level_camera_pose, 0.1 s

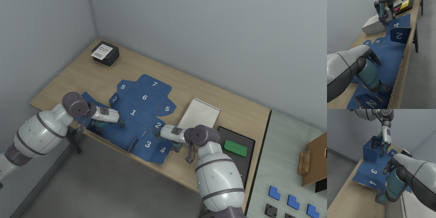R 84 924 412, -11 99 7, -82 -13 55, 37, tips 24 18 140, 23 96 140, 9 54 93. L -178 965 501, 1 100 1, -96 1 -29, 56, tips 21 -5 153, 21 -108 154, 8 -54 91. Base. Camera 987, 7 84 54, 100 -8 0
R521731353489599507418487555037t500500500i500500500m500500500 L456741375501600501404501471056t500500500i500500500m500500500 B500500500

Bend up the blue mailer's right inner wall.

R512727358488599507418486555031t500506497m499500500 L455746375502600501404502471052t500496501i500501500
